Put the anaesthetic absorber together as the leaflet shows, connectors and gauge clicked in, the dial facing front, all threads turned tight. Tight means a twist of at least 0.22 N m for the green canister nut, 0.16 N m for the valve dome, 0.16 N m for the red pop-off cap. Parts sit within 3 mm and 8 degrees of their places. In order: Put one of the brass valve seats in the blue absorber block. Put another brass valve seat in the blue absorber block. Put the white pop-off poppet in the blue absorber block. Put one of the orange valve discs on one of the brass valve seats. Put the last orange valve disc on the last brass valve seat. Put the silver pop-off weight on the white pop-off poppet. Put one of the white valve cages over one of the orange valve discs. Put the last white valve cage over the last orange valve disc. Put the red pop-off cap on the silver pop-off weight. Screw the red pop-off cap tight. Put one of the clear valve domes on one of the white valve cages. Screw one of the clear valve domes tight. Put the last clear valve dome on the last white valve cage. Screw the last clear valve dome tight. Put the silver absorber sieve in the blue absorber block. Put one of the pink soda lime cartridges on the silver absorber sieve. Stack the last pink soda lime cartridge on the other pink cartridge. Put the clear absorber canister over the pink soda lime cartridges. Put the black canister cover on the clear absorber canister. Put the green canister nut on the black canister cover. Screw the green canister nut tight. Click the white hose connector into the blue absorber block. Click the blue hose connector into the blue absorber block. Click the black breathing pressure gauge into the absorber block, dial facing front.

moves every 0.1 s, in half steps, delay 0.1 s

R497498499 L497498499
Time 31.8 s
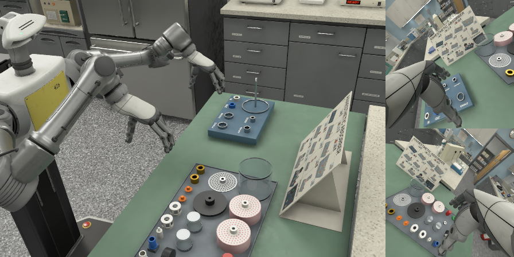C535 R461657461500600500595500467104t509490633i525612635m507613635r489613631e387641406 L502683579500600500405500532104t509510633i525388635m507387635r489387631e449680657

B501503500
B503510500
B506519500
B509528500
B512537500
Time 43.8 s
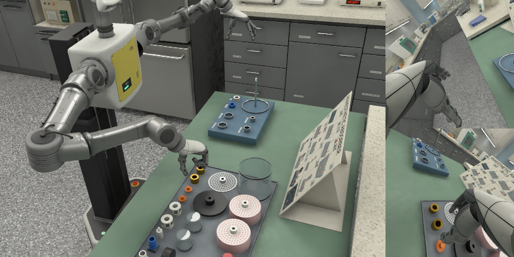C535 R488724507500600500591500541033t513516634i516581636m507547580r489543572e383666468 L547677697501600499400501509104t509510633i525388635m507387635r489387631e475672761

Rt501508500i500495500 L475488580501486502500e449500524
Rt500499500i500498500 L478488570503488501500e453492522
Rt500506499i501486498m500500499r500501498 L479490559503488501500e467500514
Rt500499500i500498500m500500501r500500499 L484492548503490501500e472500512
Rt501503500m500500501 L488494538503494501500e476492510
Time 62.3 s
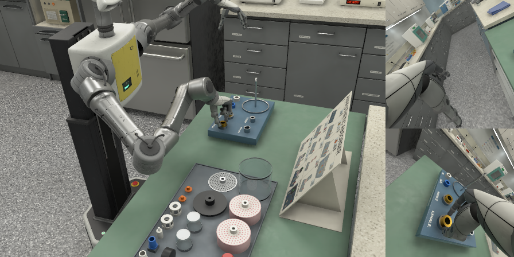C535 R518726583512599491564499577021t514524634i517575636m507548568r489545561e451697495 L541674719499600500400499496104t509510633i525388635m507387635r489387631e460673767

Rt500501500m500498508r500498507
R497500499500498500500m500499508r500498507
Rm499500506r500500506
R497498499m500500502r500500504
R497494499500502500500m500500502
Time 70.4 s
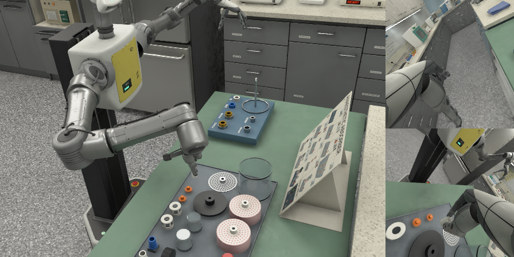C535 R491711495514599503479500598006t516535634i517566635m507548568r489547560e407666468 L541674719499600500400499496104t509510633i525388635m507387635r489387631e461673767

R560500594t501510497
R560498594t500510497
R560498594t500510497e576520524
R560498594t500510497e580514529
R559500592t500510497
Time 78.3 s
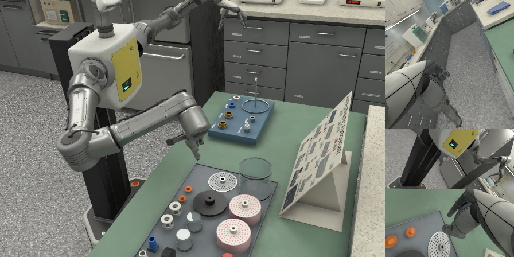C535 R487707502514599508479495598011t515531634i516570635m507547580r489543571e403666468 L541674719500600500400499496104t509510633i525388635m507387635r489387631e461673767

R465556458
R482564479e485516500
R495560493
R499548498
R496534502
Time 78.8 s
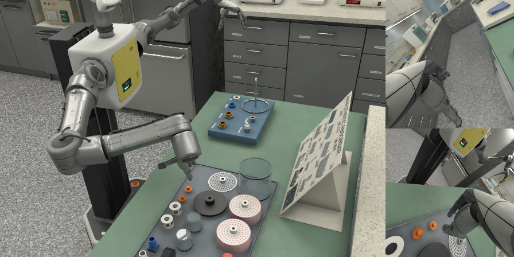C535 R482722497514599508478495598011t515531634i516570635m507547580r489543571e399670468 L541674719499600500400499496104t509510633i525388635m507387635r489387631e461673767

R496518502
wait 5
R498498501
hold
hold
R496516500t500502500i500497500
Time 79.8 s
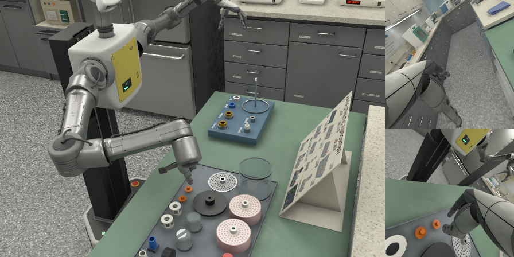C535 R482725497514599508479495598011t515531634i516570635m507547580r489543571e399671468 L541674719499600500400499496104t509510633i525388635m507387635r489387631e461673767

R493534499500502500500
R493538499t500507499i501493498m500500498r500500498
R495534498t500501500i500499500m500501500r501500500
R496526500i500498500r500500501
R496520500t500503499i501496499m500500499r500500499
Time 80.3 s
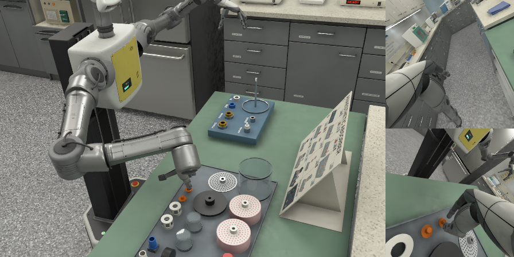C535 R481733496513599508479495598005t516535634i517566635m507547579r490543571e398675469 L541674719499600500400499496104t509510633i525388635m507387635r489387631e461673767

Rt500499500i500501500m500500501r499500500
R498502501t500500501
Rt499498501i499503501r500500501
Rt500503499i500496499m500500499r501500500
Rt500505499i501494499m500500496r500500497
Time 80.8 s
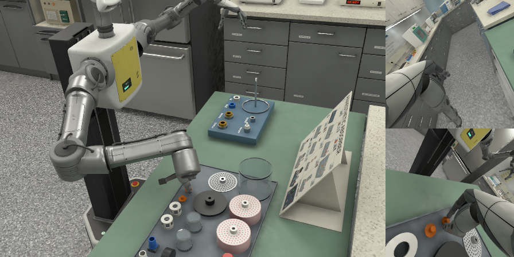C535 R481735496514599508479495598006t516535634i517566635m507547581r489543571e398676469 L541674719500600500400499496104t509510633i525388635m507387635r489387631e461673767

Rt500504499i501495499r500500497
R498494501m500500496r500500497
R499470503t500502499i500497499m500500497r500500497
R501444508t500503499m500500497
R509428527t500503499m500500497r500501497
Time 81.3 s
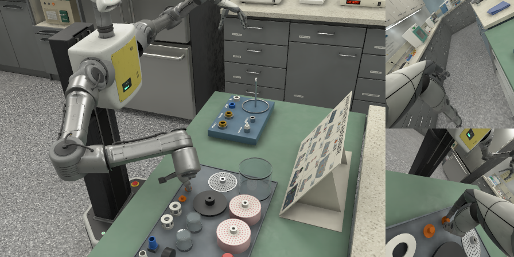C535 R481731497514599507479495598002t516537633i517562635m507548575r489543567e398673468 L541674719499600500400499496104t509510633i525388635m507387635r489387631e461673767

R518424547m500500497e523476499
R526434567t500504499i501496499r500501498e538484501
R533452582t500505499i501495499m500500498r500501498e550496505
R536468589t500506498i501494498m500501497r500501498
R537478591t500507498i501493498r500501498
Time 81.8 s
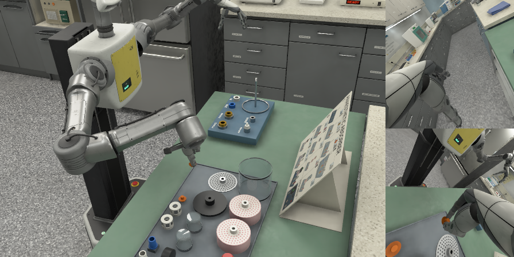C535 R489714513513599507479496598002t516537633i518562635m507548571r489545563e408670469 L541674719499600500400499496104t509510633i525388635m507387635r489387631e461673767

R537488593t500508498i501492497m500501497r500501498
R537494593t500508498
R537496593t500509498i501491497
R538498595t500509498
R536500595t501509498
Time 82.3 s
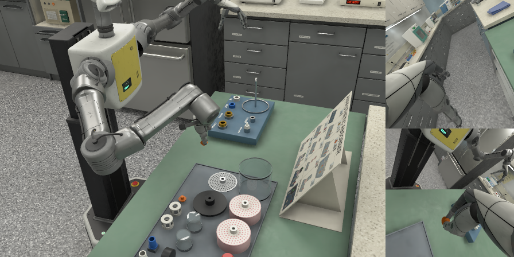C535 R500712539513599507479496598001t517538633i517562635m507549568r489546561e427677475 L541674719499600500400499496104t509510633i525388635m507387635r489387631e461673767

R538498595e574516536
R537498593e574514540
R537500593t501509497i502489496r500501499e573514545
R537500593t501509497
R538500595t501509497
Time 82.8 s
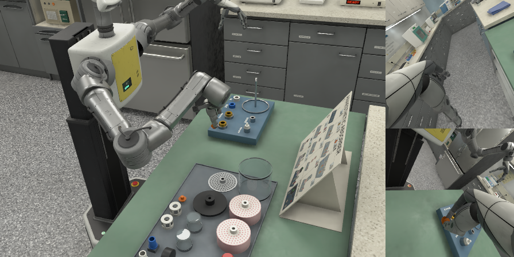C535 R511712565513599507479496598001t517539634i517562635m507549568r489547560e448680487 L541674719499600500400499496104t509510633i525388635m507387635r489387631e460673767

R537502593t500509497
R537502591t500509497
R534504585504502498500t500509497
R530508576t500509498
R528512564t500509498
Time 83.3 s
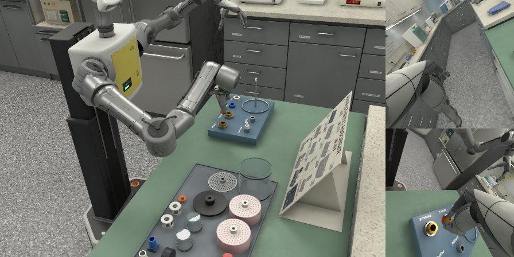C535 R522713590512599508480495598001t517539634i517562635m507549568r489547560e465683503 L541674719499600500400499496104t509510633i525388635m507387635r489387631e461673767

R521516550t500509498
R513520531t500509497
R506524515
R500516504
hold
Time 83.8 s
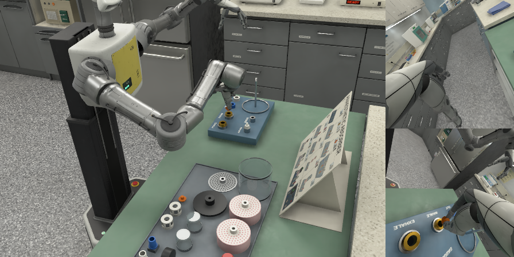C535 R526719601513599508480495598001t517539634i517562635m507549568r489547560e470686510 L541674719499600500400499496104t509510633i525388635m507387635r489387631e461673767

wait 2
Rt500509497
Rt500509497
R497498497t500509497
Rt500509497
Rt500509497
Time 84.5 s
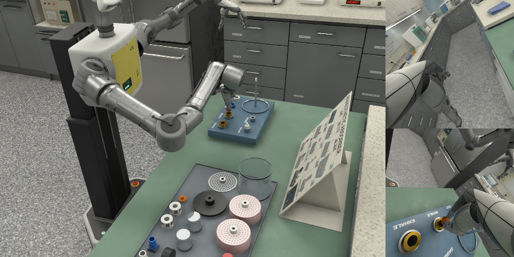C535 R526719600513599508480495598001t517539634i517562635m507549568r489547560e469686509 L541674719499600500400499496104t509510633i525388635m507387635r489387631e461673767

Rt500509497
Rt500509498
R497500499t500509498
R498502496t500509497
R498506496t500509497
R497508499t500509497
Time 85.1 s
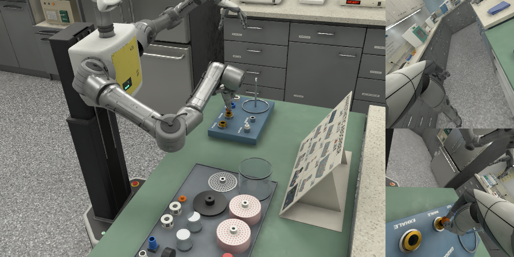C535 R526720600513599508480495598001t517539634i517562635m507549568r489547560e469686509 L541674719499600500400499496104t509510633i525388635m507387635r489387631e461673767

R497508499t500509497
R497508499t500509497
R497508499t500509497
R497508499t500509497
R497508499t500509497
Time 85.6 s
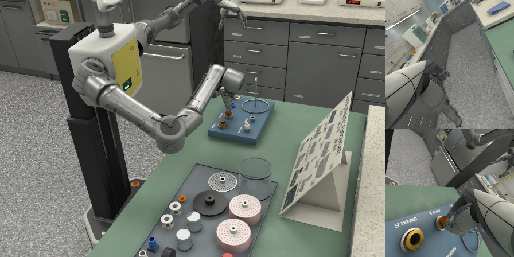C535 R526722600513599508480495598001t517539634i517562635m507549568r489547560e469688510 L541674719499600500400499496104t509510633i525388635m507387635r489387631e461673767

Rt500509498
Rt500509498
Rt500509498
Rt500509497
Rt500507498i501492498
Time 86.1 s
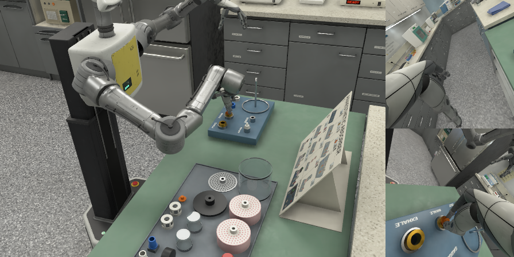C535 R526723600513599508480495598001t517539634i517562635m507549568r489547560e469688510 L541674719499600500400499496104t509510633i525388635m507387635r489387631e461673767

Rt500502499i500497499
Rt500499500i500501500
hold
Rt500499500i500501500
Rt500499500i500501500
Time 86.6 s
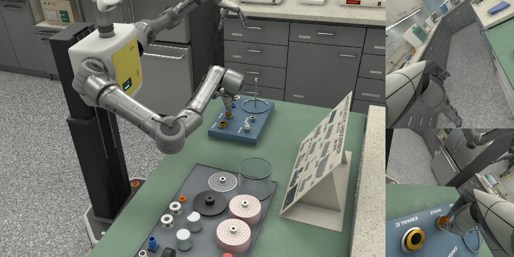C535 R526723600513599508480495598003t516537634i517564635m507549568r489547560e469688510 L541674719499600500400499496104t509510633i525388635m507387635r489387631e461673767

Rt500499500i500501500
R497498499500498500500t500499500
R497498499500496500500
R497498499500500500500
R497496499t500499500m500500502r500498504
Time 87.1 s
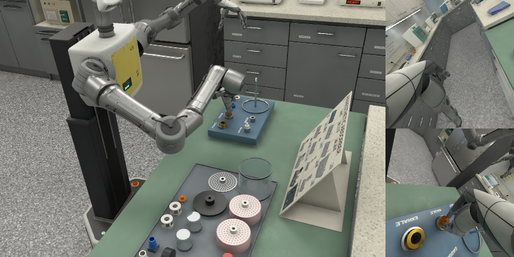C535 R526723600513599508479495598005t516536634i517565635m507549568r489547560e469688510 L541674719499600500400499496104t509510633i525388635m507387635r489387631e461673767

R497480497i500501500m500498507r500499505
R494462492t500499500i499501500m500499505r500499506
R485454470i499501500m499499507r500499506e491470473
R474454444m499501504r500499505
R464466422r500498504
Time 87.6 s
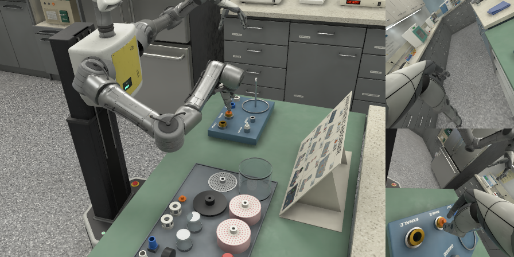C535 R524714594514599508480495598006t516535634i517566635m507547576r489545569e466683504 L541674719499600499400499496104t509510633i525388635m507387635r489387631e461673767

R458484407500500500500m500500502r500499503
R458494401m500500502
R458498401m500500502
R458500401m500500502
R458500403
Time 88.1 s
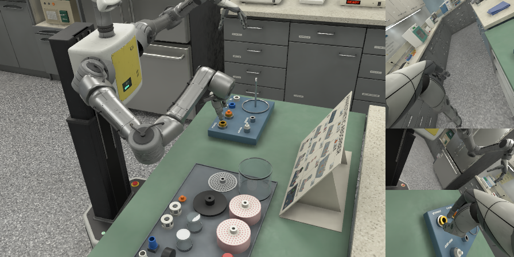C535 R513712568514599508480495598006t516535634i517566635m507548579r489544571e448681486 L541674719499600499400499496104t509510633i525388635m507387635r489387631e460673767

R456500401e429482452
R456500401498498501500
R458500401
R458502401
R458502401499500503500
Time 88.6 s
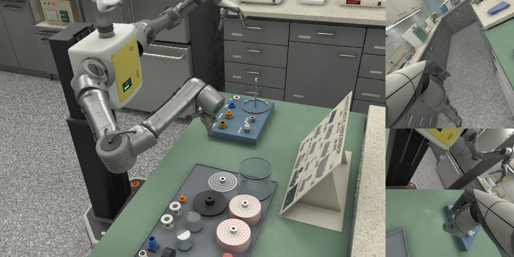C535 R501712542515599508479495598006t516535634i517566635m507547580r489544571e426676474 L541674719499600499400499496104t509510633i525388635m507387635r489387631e461673767

R457500399
R457500399e434472478
R458500401
R458500401
R458500401
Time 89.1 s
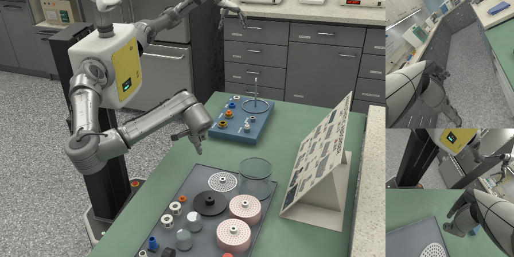C535 R490712515514599508479495598006t516535634i517566635m507547580r489544571e408670469 L541674719499600499400499496104t509510633i525388635m507387635r489387631e460673767

R458502401
R459506404
R461514410498500501500e466484497
R465524424e473490498
R474536444e485506500
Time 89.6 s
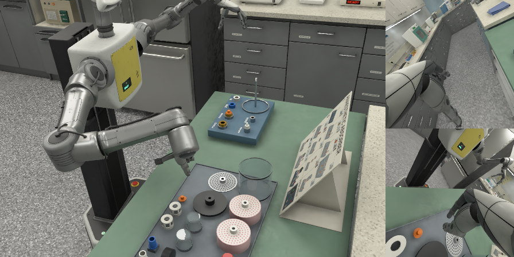C535 R479715490514599508479495598006t516535634i517566635m507547580r489544571e396665468 L541674719500600500400500496104t509510633i525388635m507387635r489387631e460673767

R482546464e494516501
R490542481e503518501
R494534492e503514501
R497518499
hold
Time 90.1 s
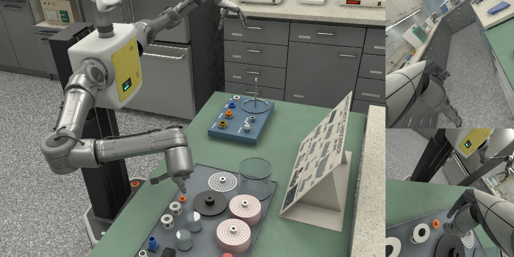C535 R477725485514599508479495598006t516535634i517566635m507547580r489544571e394668468 L541674719499600500400499496104t509510633i525388635m507387635r489387631e461673767

hold
hold
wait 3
R499500503
hold
hold
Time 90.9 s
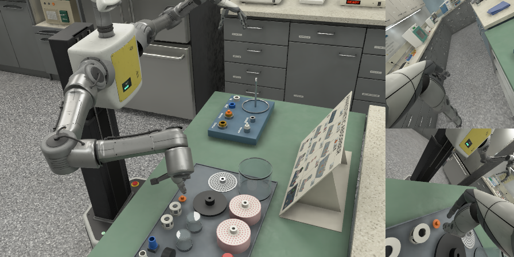C535 R477725485514599507479496598006t516535634i517566635m507547580r489544571e394668468 L541674719499600500400499496104t509510633i525388635m507387635r489387631e461673767

hold
R494516501
R491532499
R491538499
R495532498
R496526500
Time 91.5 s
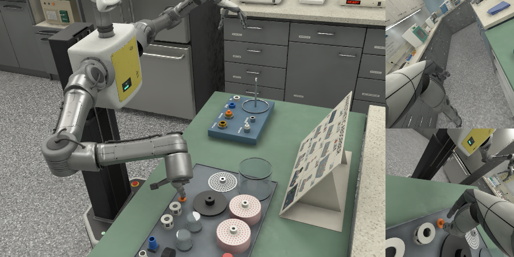C535 R476732485514599508479495598006t516535634i517566635m507547580r489544571e394672468 L541674719499600500400499496104t509510633i525388635m507387635r489387631e461673767

R496520502
hold
hold
hold
hold
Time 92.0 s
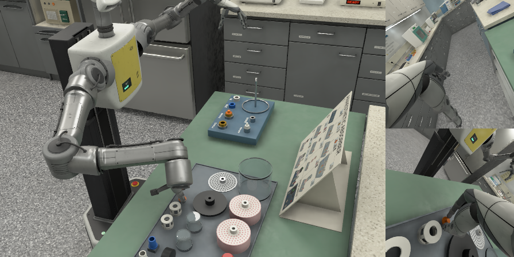C535 R476735485514599508479495598006t516535634i517566635m507547580r489544571e394673468 L541674719500600500400499496104t509510633i525388635m507387635r489387631e461673767

Rt500501500i500499500
Rt501504500i501496500
hold
Ri500496500
Rt501504500i499500500
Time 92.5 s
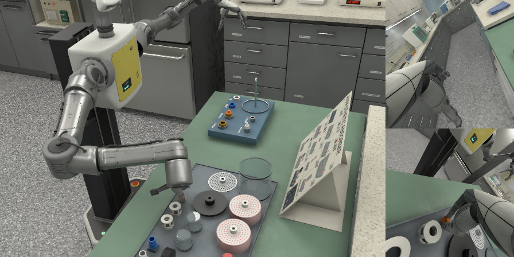C535 R476735485514599507479496598002t516538634i517564636m507547580r489544571e394673468 L541674719499600500400499496104t509510633i525388635m507387635r489387631e461673767

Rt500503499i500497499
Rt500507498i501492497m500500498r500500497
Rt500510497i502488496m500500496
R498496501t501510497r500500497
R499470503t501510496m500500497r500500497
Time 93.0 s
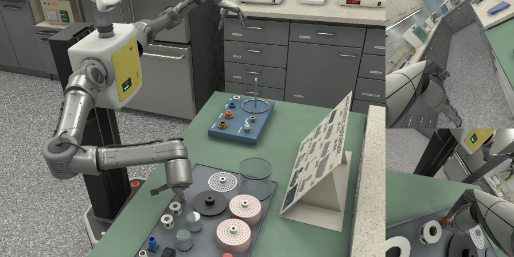C535 R476735485514599507479495598000t517539634i517563635m507548577r489544569e394673468 L541674719499600500400499496104t509510633i525388635m507387635r489387631e461673767

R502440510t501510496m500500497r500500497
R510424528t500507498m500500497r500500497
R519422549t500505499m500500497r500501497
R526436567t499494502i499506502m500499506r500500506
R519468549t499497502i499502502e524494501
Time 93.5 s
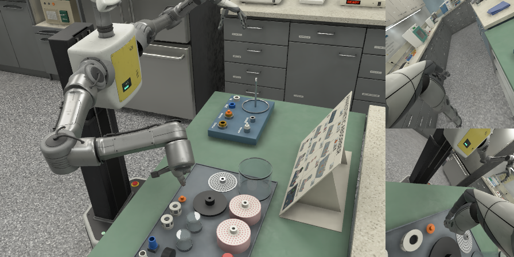C535 R479718493514599507479496598000t518544633i518556633m507548573r489544564e396667468 L541674719500600500400499496104t509510633i525388635m507387635r489387631e461673767

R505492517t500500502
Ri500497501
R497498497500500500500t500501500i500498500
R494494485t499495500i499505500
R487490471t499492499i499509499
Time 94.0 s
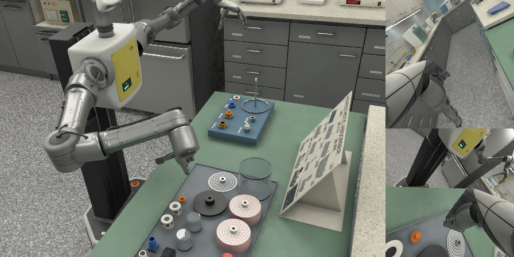C535 R481716497513599507479496598000t517542635i518558636m507547580r489544572e397666468 L541674719500600500400500496104t509510633i525388635m507387635r489387631e460673767

R481496456t499493500
R480510448
R484526457
R490536476500500500500
R493538490
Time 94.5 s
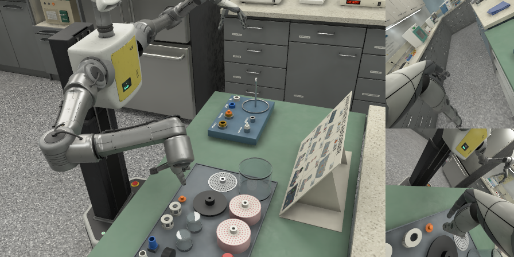C535 R477719486514599508479495598006t516534635i517566635m507547580r489544572e394666468 L541674719500600500400499496104t509510633i525388635m507387635r489387631e460673767

R497530497
R498518501
hold
hold
R496516500
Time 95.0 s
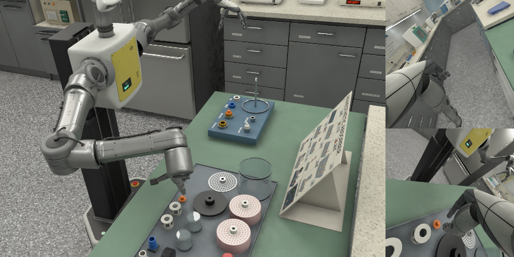C535 R477725485513599507479496598007t516534635i517567635m507547580r489544572e394669468 L541674719500600500400499496104t509510633i525388635m507387635r489387631e460673767

R494534501
R494536501
R496532500
R496526500501500497500
R496518502e504504500
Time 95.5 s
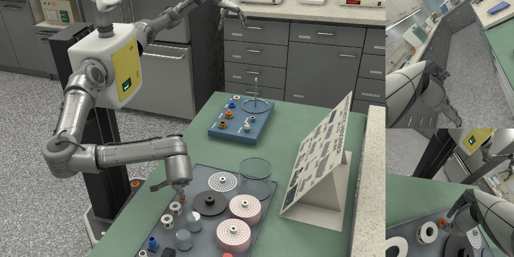C535 R476733485513599508479495598007t516534635i517567635m507547580r489544572e393673468 L541674719499600500400499496104t509510633i525388635m507387635r489387631e460673767

R498510501
hold
hold
hold
Rt501505500i500498501
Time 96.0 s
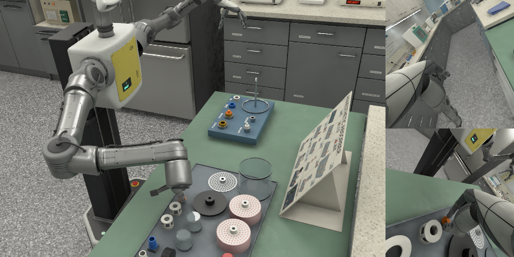C535 R476735485514599508479495598007t516534635i517567635m507547580r489544572e394673468 L541674719499600500400499496104t509510633i525388635m507387635r489387631e460673767

Rt501506500i500497501
Rt501506500i500495500
Rt501506500i501493500
Rt501507499i500497499
Rt501504498i501495498
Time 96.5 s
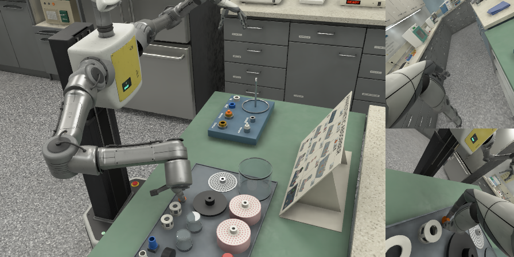C535 R476735485514599508479495598000t516539635i517564637m507547580r489544572e394673468 L541674719499600500400499496104t509510633i525388635m507387635r489387631e460673767

Rt501508497i502491497m500500498r500500498
Rt501512496i502487496m500500496r500500497
R499484503t501513496i502487496r500500497
R500454504t501513496i502487495m500500497r500500497
R505430517t501513496m500500497r500500497
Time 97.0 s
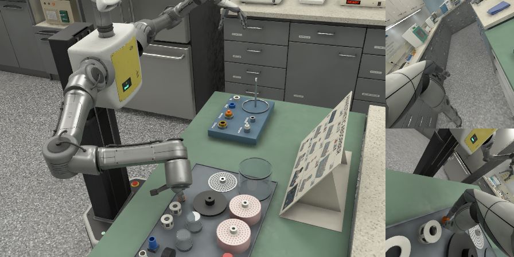C535 R476733485514599508479495598000t517540635i517563636m507547577r489544569e393671468 L541674719499600500400499496104t509510633i525388635m507387635r489387631e460673767

R513420540t501513496m500500497r500500497
R522428562t501513496m500500497r500500497
R531444578t501512496m500500497r500501497
R538462588t501512496m500500497r500501497
R538474595e554510505
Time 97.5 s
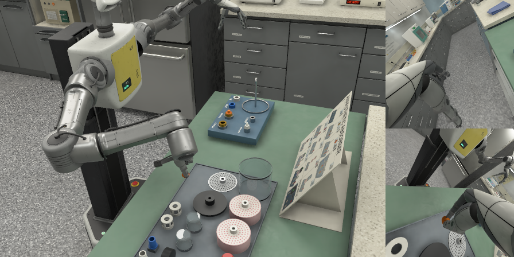C535 R482715500514599507479496598000t517540635i517563636m507547572r489544564e400668468 L541674719499600500400499496104t509510633i525388635m507387635r489387631e460673767

R539486596t501512496m500500497r500501497
R539492596
R537496597
R537498597t501512496m500501498r500501499
R540498598
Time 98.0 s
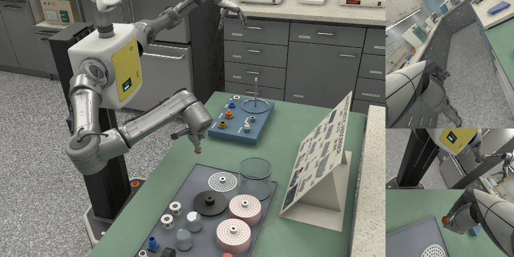C535 R494712526514599507479496598000t517540634i517563636m507548569r489546560e417673471 L541674719499600500400499496104t509510633i525388635m507387635r489387631e461673767

R540500598e575522527
R540500598e576518531
R539500596
R539500596
R539502596
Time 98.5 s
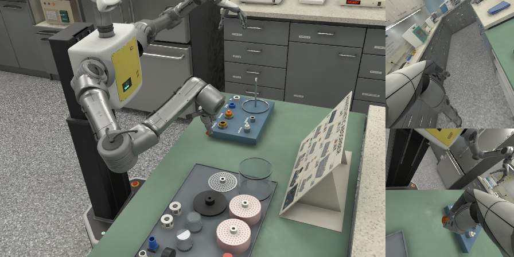C535 R505712553514599507479496598000t517540634i517563636m507549567r489546560e438679480 L541674719499600500400499496104t509510633i525388635m507387635r489387631e461673767

R537504593
R535506587
R530510576
R524514561501502497500
R517518545
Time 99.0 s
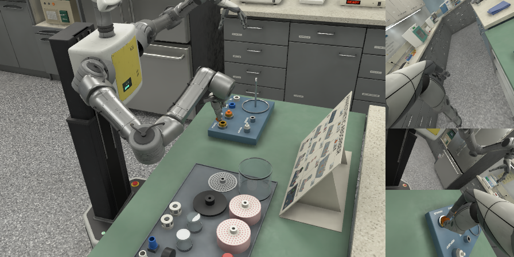C535 R516714577514599507479496598000t517540634i517563636m507549567r489546560e455683493 L541674719499600500400499496104t509510633i525388635m507387635r489387631e461673767

R508524525
R504522509
hold
hold
hold
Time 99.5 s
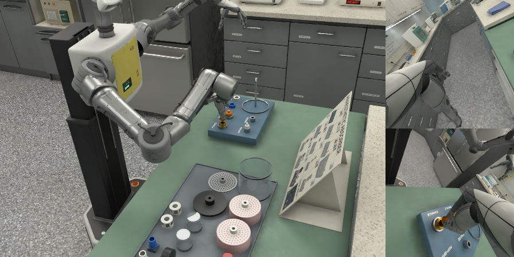C535 R518719582514599507480496598000t517540634i517563636m507549567r489546560e457686496 L541674719499600500400499496104t509510633i525388635m507387635r489387631e461673767

hold
hold
hold
R497498497
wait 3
R497502499
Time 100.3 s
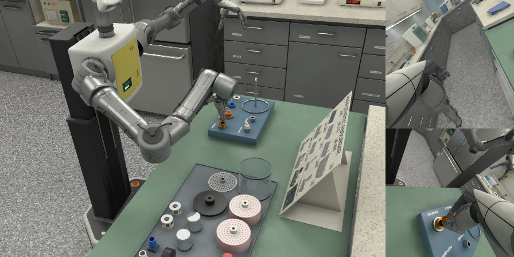C535 R518718582515599507480496598000t517540634i517563636m507549567r489546560e457686495 L541674719499600500400499496104t509510633i525388635m507387635r489387631e461673767

R497506499
R497508499
R497508499
R497508499
R497508499
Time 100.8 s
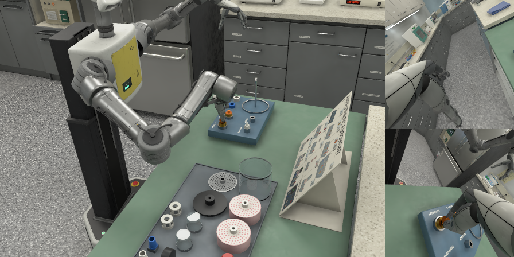C535 R518721582515599507480496598000t517540634i517563636m507549567r489546560e457687496 L541674719499600500400499496104t509510633i525388635m507387635r489387631e461673767

R497508499
R497510499
R497508499
hold
hold
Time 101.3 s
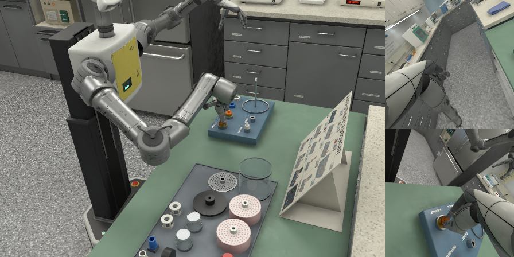C535 R518723582515599507480496598000t517540634i517563636m507549567r489546560e456688496 L541674719499600500400499496104t509510633i525388635m507387635r489387631e461673767

Rt501506498i501493498
Rt500499500i500499500
Ri500501500
Rt500499500i500501500
Rt500499500i500501500
Ri500502500
Rt499495500i499505500m500500501r500500501
Rt498490499i499509499m500500502r500498505
